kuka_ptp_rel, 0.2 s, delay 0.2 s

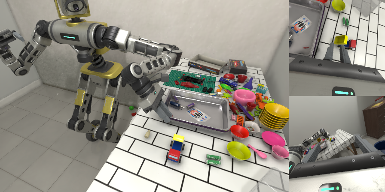R joints 32 34 -2 134 -85 65 3, 366 -78 331, 29 95 -7, 92 -30 -24, 110. L joints -35 76 39 116 -140 108 99, 306 584 124, -1 66 -75, 100 2 0, 20. Torso joints 299. Camera 759 681 552, -75 -31 -59, -38 92 -1

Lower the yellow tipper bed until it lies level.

L: PTP_REL {A1 -0.17, A2 0.62, A3 -1.89, A4 -2.51, A5 -0.12, A6 -3.12, A7 -0.05}
